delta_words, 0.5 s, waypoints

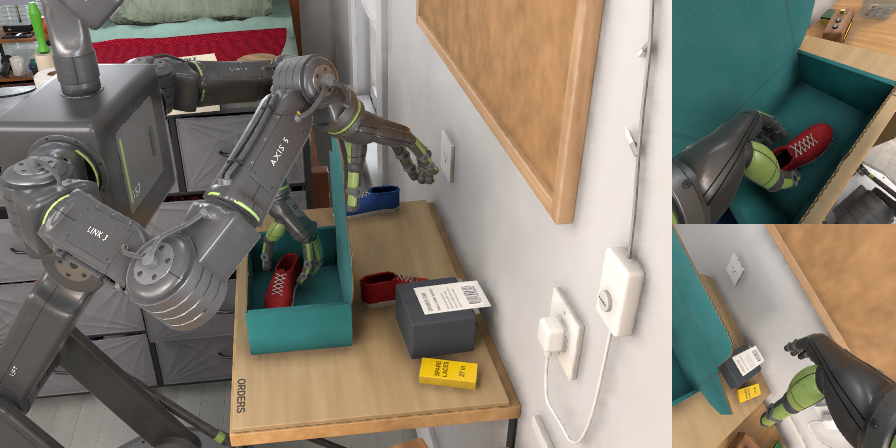R 52 499 941, 13 99 -5, 81 -8 58, 96, tips 15 -12 123, 21 106 124, 4 106 125, -13 107 122, -28 104 102. L -127 772 1142, -28 94 -19, -92 -20 33, 55, tips 15 -12 125, 21 -81 126, 4 -82 125, -12 -82 121, -28 -84 109. Base. Camera 836, -2 51 86, 100 4 0

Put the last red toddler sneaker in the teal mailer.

R right 0t500500500i500500500r500500500l500500500 L left 10 up 185 near 16 tipnear 4 cw 7 tipleft 3 open 1t500500500i500500500m500500500r500500500l500500500 B500500500
